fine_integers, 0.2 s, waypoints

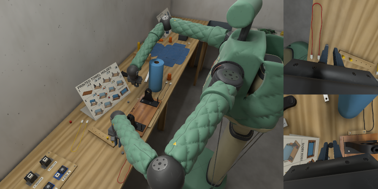R 702 -19 133, 6 -37 -93, -99 -14 -1, 16. L 553 532 121, 0 17 -99, 100 0 0, 17. Base. Camera 146 1041 1098, 32 -67 -67, -90 -43 -1
70248,-1871,13316,21589,-18763,4299,1644,55326,53231,12137,-21278,-21368,-1843,1712,0,0,0

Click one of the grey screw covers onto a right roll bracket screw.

66284,1787,11949,20906,-19447,4059,0,55323,53260,12133,-21279,-21369,-1856,1712,0,4,3
